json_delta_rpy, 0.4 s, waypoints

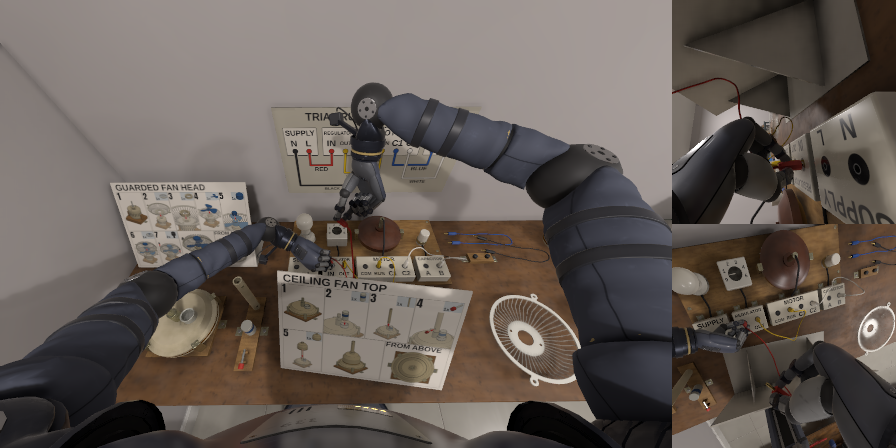R 456 -13 345, -57 53 -63, 26 -61 -75, 0, tips 18 37 124, 18 58 127, 7 45 63, -10 43 56, -22 42 51. L 502 23 73, 29 -70 -66, 86 49 -14, 0, tips 13 -41 122, 15 -61 126, 7 -45 63, -10 -43 56, -22 -42 51. Base. Head 0 50. Camera 125 0 714, 65 0 -76, 0 -100 0

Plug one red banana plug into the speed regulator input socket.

{"right": {"position": {"x": 2.0, "y": 0.0, "z": -0.8}, "rotation": {"roll": 0.0, "pitch": 0.1, "yaw": 0.0}, "thumb": {"thumb_x": 1.5, "thumb_y": 18.0, "thumb_z": -7.0}, "index": {"index_x": 0.8, "index_y": -20.0, "index_z": -7.7}, "middle": {"middle_x": 0.0, "middle_y": -0.7, "middle_z": -0.1}, "ring": {"ring_x": 0.2, "ring_y": -0.5, "ring_z": 0.1}, "little": {"little_x": 0.4, "little_y": 0.0, "little_z": 0.0}}, "left": {"position": {"x": 1.1, "y": 0.0, "z": -4.7}, "rotation": {"roll": 0.4, "pitch": 0.1, "yaw": 0.0}, "thumb": {"thumb_x": 5.9, "thumb_y": -29.5, "thumb_z": -15.8}, "index": {"index_x": 10.0, "index_y": 43.9, "index_z": -26.4}, "middle": {"middle_x": 0.0, "middle_y": 0.0, "middle_z": -0.1}, "ring": {"ring_x": -0.1, "ring_y": -0.2, "ring_z": -0.2}, "little": {"little_x": -0.2, "little_y": 0.1, "little_z": 0.5}}, "head": {"pan": 0.0, "tilt": -0.1}}
